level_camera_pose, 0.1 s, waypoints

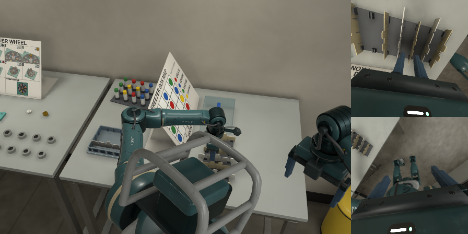R 311 676 479, 0 100 0, 69 0 -72, 110. L 131 1043 899, -1 100 0, -21 0 -98, 24. Base. Camera 1122, -1 68 73, 100 2 0
R578669370500600500569500428110 L533761475499600500479500402024 B500500500

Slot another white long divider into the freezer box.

L539761482499600501478500402024
